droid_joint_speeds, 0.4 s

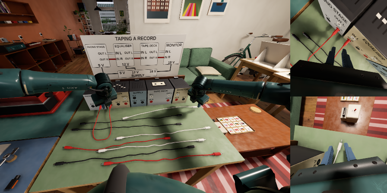R joints 93 64 -109 94 -117 76 -69, 508 -458 46, 21 -39 -90, -95 -29 -10, 35. L joints 105 20 -116 88 -100 72 -84, 563 112 93, 36 19 -91, 43 -90 -2, 21. Torso joints 340. Base. Camera 113 -19 480, 77 -17 -62, -22 -98 0

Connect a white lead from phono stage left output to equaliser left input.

[0.00, 0.00, 0.00, 0.00, 0.00, 0.00, 0.00, 0.68, -0.02, -0.33, -0.01, -0.25, 0.19, 0.30, 0.69, 0.81, -0.002, 0.000, 0.000, 0.000]
